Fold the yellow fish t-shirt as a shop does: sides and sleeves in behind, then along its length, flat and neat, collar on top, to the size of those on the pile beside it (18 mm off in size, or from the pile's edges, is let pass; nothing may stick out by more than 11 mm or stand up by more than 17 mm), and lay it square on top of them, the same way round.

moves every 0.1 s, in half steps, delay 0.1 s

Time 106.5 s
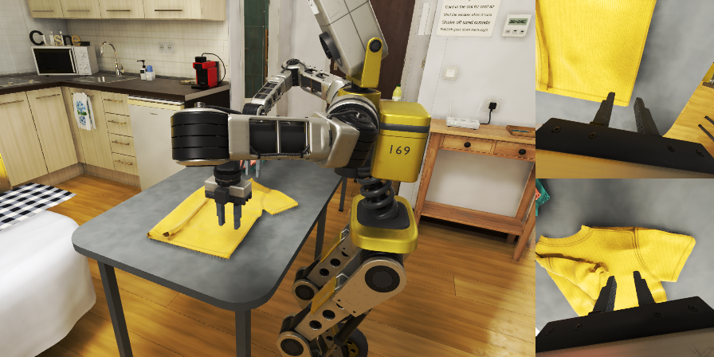C524 R494612513499600500588501453030e527532572 L477616436500600500593500464035e477535369

R551514476499506498503e493500495 L491508478
R550518475500504500500 L492510479
R550518475500504500500 L493512481
R548520475499504498500 L493514486
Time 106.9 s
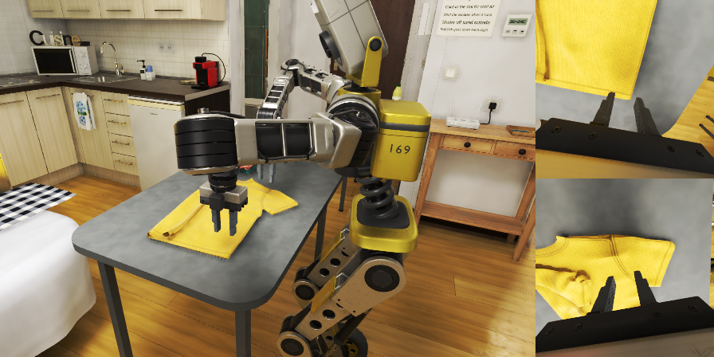C524 R505616507499600500586501450033e525533571 L475618432500600500593500464035e480536365

R546520476500504500500 L494514488
R544520475500504500500 L496514488
R540520477500504500500 L498512492
R537520479500504500500e477516476 L498512496
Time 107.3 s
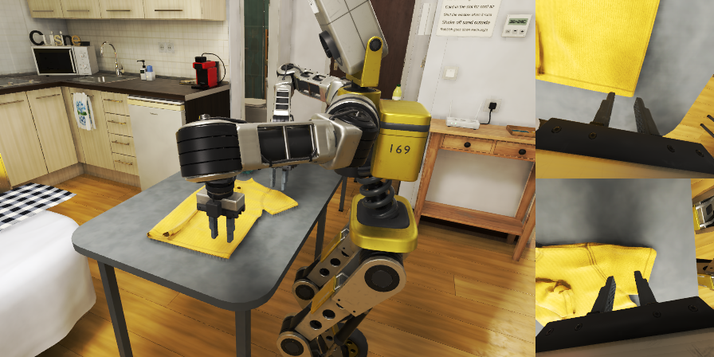C524 R515620502499600500585500447033e521537568 L474621429500600500593500464035e481537363

R533518481 L499512498e498502505
R520510487500502500500 L499506498
hold
hold
